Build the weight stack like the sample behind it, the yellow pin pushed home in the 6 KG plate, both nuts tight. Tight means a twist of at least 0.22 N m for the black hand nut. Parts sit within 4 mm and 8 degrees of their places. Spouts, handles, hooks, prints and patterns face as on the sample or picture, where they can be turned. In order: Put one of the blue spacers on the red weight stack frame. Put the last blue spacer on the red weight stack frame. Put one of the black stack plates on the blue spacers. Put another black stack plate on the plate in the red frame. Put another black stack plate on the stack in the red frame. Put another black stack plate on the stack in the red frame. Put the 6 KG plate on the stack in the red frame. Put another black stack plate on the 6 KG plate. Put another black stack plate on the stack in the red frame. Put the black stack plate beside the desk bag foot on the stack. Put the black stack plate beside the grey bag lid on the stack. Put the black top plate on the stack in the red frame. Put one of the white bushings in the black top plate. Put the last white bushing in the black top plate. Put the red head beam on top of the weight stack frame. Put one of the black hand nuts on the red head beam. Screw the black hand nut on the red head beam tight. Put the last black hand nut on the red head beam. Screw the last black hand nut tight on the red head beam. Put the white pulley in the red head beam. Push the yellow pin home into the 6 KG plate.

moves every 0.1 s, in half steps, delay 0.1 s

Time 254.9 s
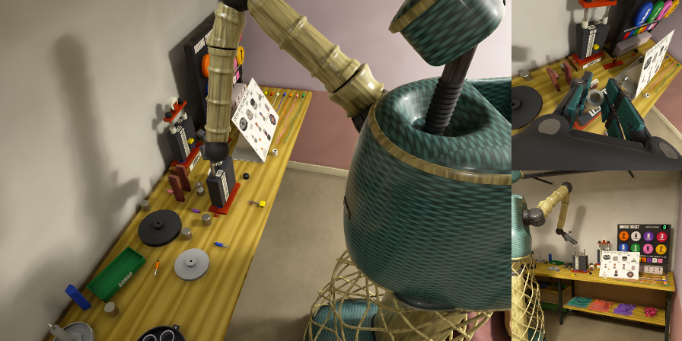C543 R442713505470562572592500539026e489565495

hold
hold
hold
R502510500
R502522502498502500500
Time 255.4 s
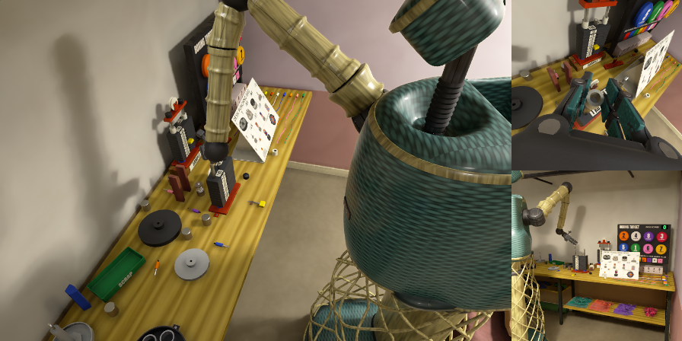C543 R441713505470562572592500539026e489565494

R500532502
R498538500500500500500e478532505
R498540498e476536505
R502542498e474536501
R502550500e470544499
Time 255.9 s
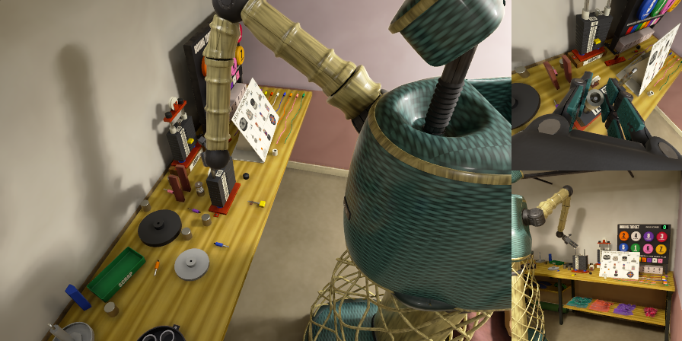C543 R441723505470563572592500538026e483573495

R500562498e464556498
R500570498e462562498
R500568498e466560498
R500550500
R502528500
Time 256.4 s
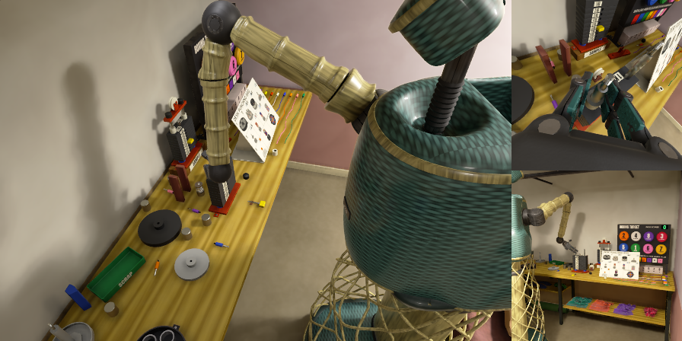C543 R441740505470563572592500538026e474587494

R502510498
hold
hold
R500500500500500500510
R500500500500500500507
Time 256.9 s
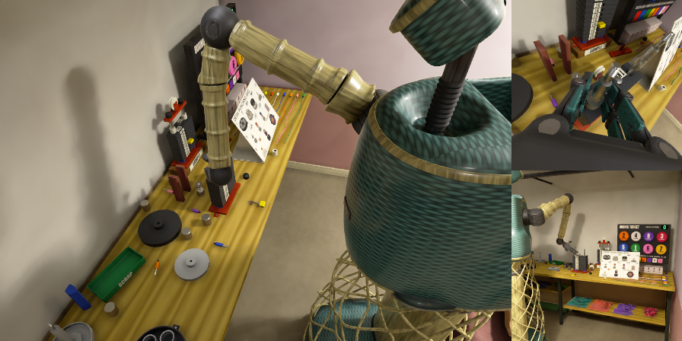C543 R441742505470563572592500538026e472591494

hold
hold
R500498496
R507494484
R514486469
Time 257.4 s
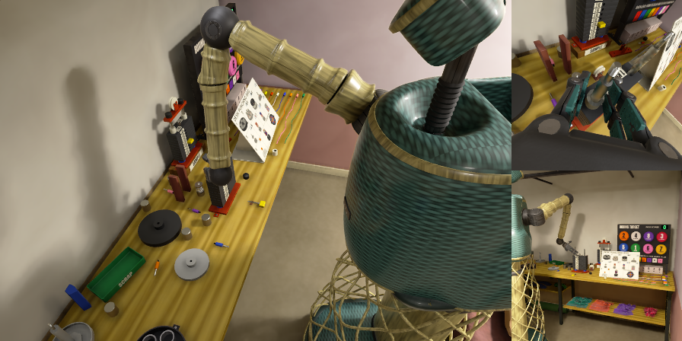C543 R441742505470563572592500538033e472591494

R523466445e503472476
R529446429e509458470
R525426443e525436477
R514410469e543422490
R500400502e560410511
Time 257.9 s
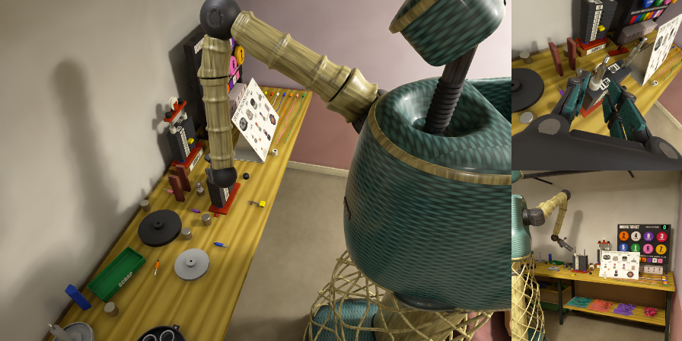C543 R447728491470563572592500539033e475581488

R491400524e569412523
R491422526e559434523
R493452516
R496478508
R498492502
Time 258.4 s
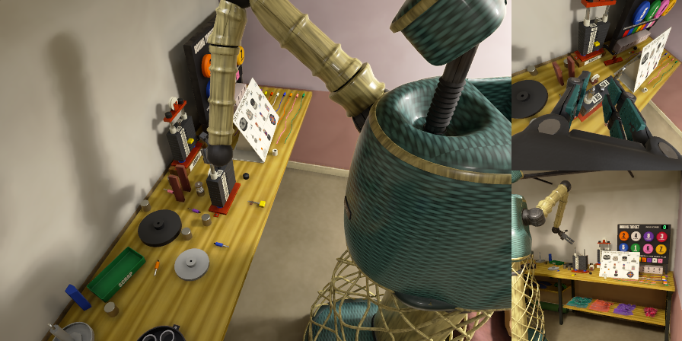C543 R446709495470563572592500539033e489563492

hold
hold
R500500498
hold
B500500502
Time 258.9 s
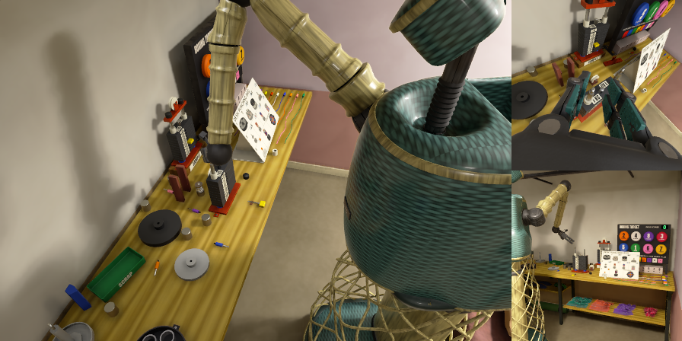C543 R445708495470563572592500538033e490562491

B500500507
B500500515
B500500523
R498500496 B500500531
B500500538
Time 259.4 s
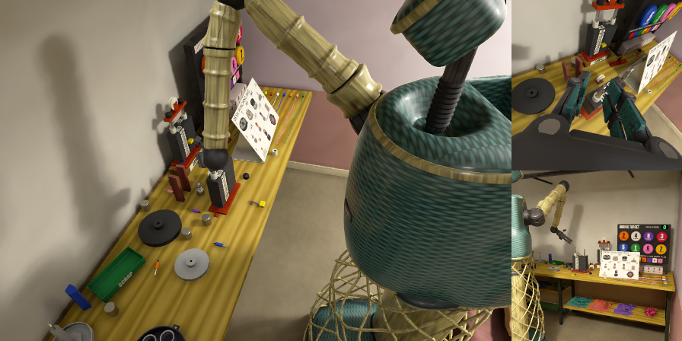C543 R440708487466563570590500543033e486562487

B500500545
R500498498 B500500552
B500500558
B500500564
R500500496 B500500569
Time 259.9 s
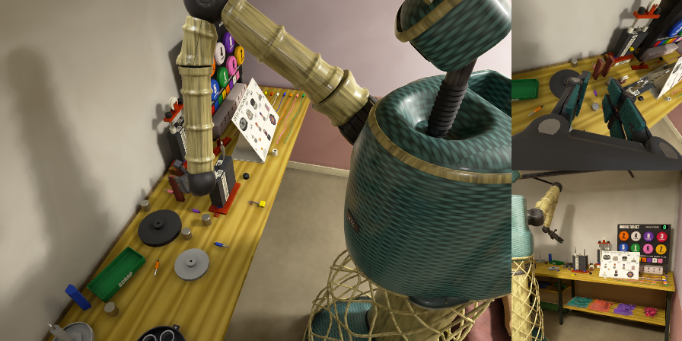C543 R425708455454563563580500559033e471562465

B500500573
B500500576
B500500579
B500500582
R502498498500498500500 B500500584
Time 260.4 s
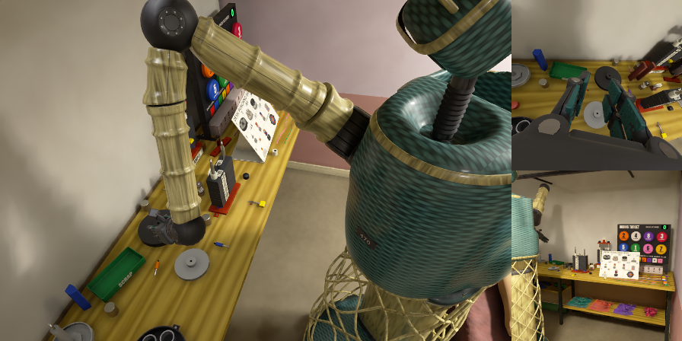C543 R415708402438563547561500579033e456562426

B500500584
B501500584
B501500583
B500500582
B500500580
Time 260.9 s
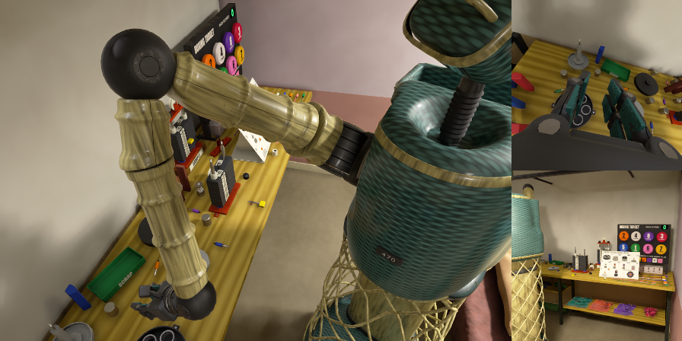C543 R421708343426563525532500595033e453562379

B500500576
B500500572
B500500569
B500500563
R500500502 B500500557
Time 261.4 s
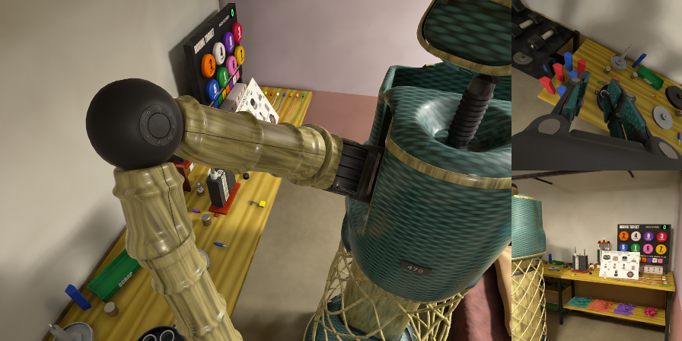C543 R441708296422563504505500600033e463562338

B500500551
B500500545
B500500538
B500500530
R498498502 B500500522
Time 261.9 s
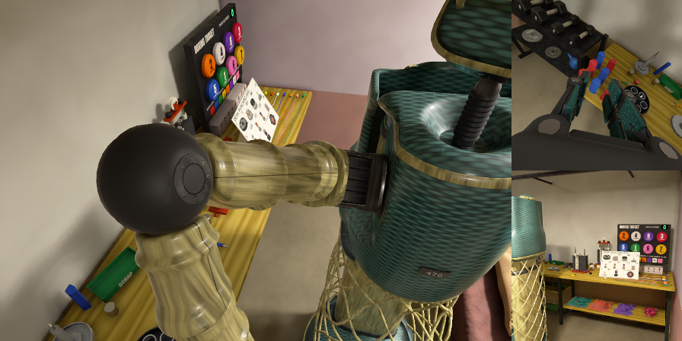C543 R460708270423563491488500599033e475562313

B500500514
R498500504500502500500 B500500507
B498500502
B494500500
B489500499
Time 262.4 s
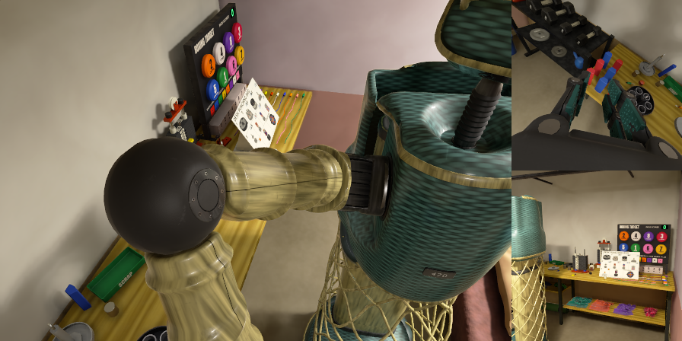C543 R464709266423563489485500599033e479562307

B483500499
B478500499
B473500500
B468500500
B462500500
